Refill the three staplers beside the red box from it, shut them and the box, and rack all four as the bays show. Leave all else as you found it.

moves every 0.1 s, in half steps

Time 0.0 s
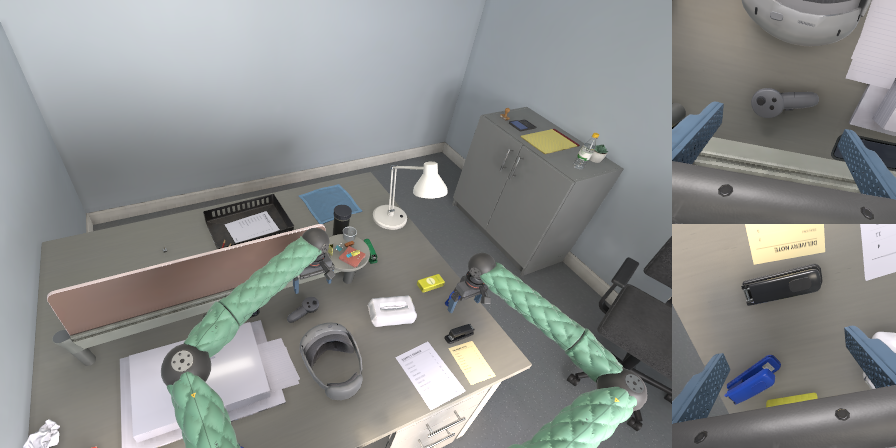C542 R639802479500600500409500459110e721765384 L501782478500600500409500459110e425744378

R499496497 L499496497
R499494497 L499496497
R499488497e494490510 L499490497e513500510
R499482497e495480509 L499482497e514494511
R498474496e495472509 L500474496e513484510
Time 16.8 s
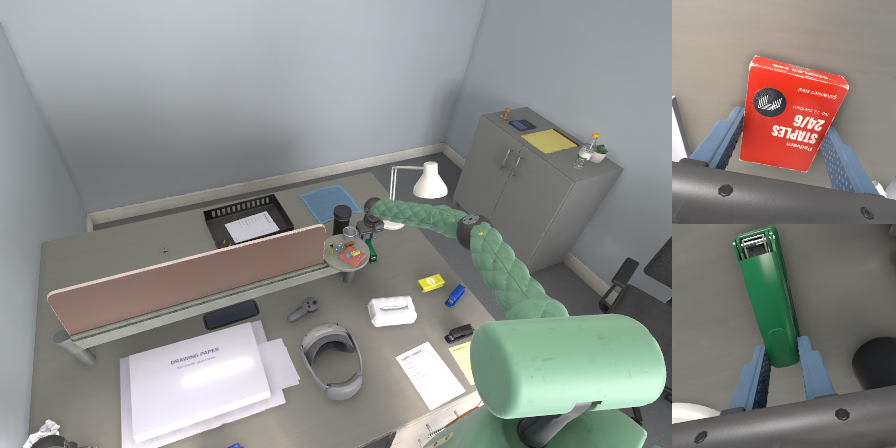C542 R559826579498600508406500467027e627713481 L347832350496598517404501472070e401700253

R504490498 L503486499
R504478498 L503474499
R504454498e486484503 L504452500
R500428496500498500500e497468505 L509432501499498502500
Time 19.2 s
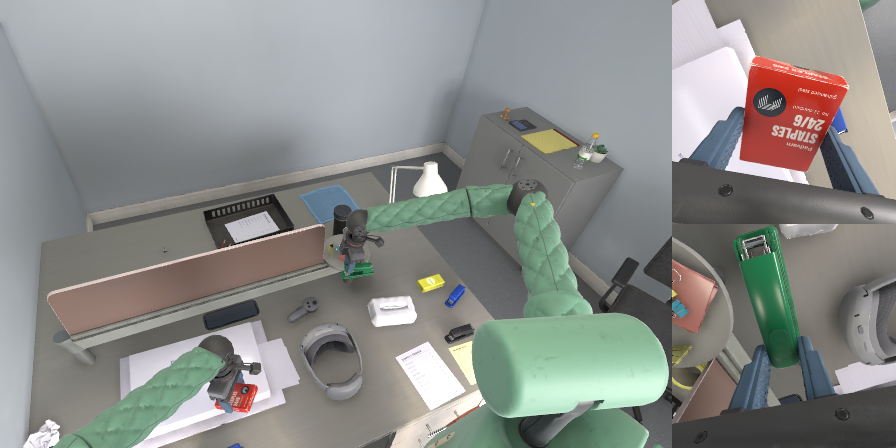C542 R531778493492600498528500404027e655678482 L454785382514599498480500402070e399681275

R465518388500444500500e448518508 L575484520498478492500e502506555
R465512388500444500500e443508510 L548486513499488495500e504506540
R465514388498446499500e437510508 L523492505499494497500e500508523
R469512397498450499500e437512508 L505496499e502508513
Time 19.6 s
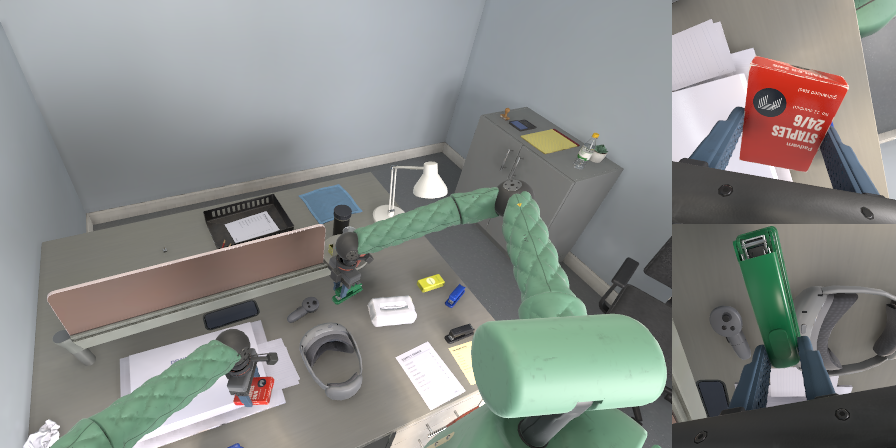C542 R523782470494600495564500423027e646680484 L463783385517598498489500401070e399681282

R477506425500464500500 Le502502513
R487504452500476500500
R497500477
L503498499
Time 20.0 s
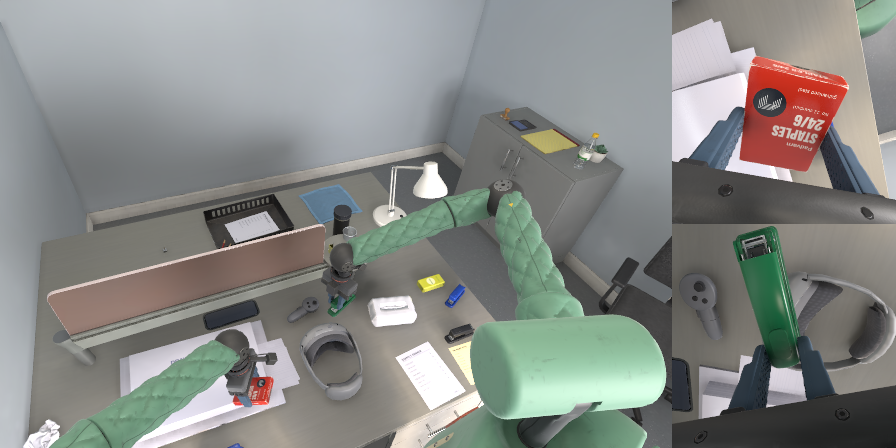C542 R521783461495600494575500434027e640681484 L463783385518598498489500401070e399681282

R503496499500500500500
hold
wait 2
R502498501
R503498502 L499498497
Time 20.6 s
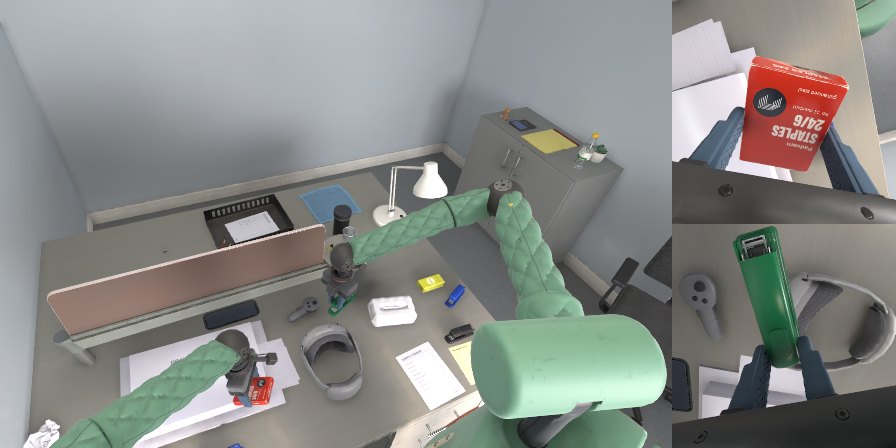C542 R521783461495600494575500434027e640681484 L463783385517598498489500401070e399681282

hold
hold
hold
B500499500
B498495501
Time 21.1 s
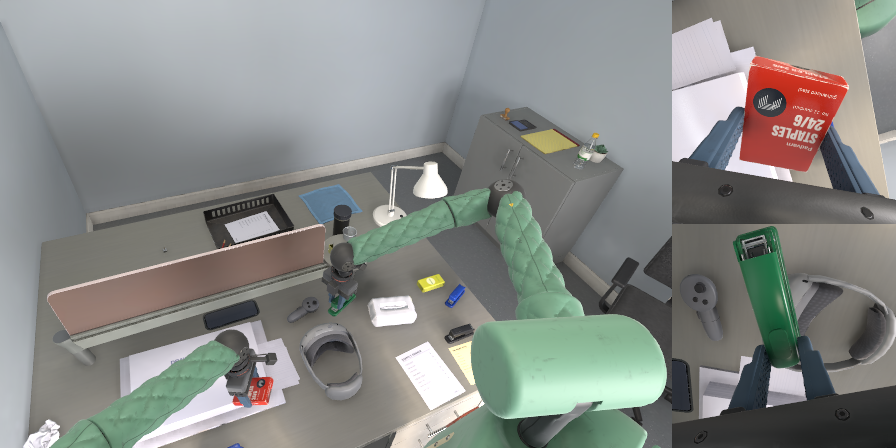C542 R521783461495600494575500434027e640681484 L462783385517598498489500401070e399681282

B495488502
L505496499 B493482503
B491476503
B489469504
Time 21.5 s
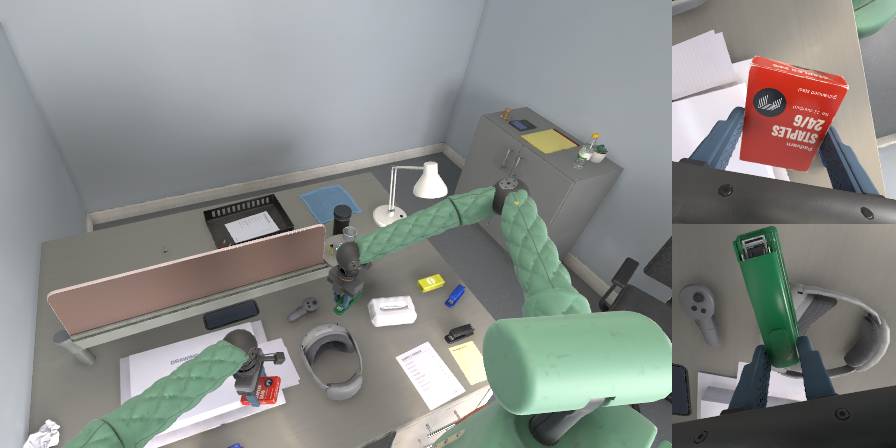C542 R525783463495600494576500435027e647681487 L467783386518598498490500401070e407681283

B486463505
B484459506
B483454507
B482449508
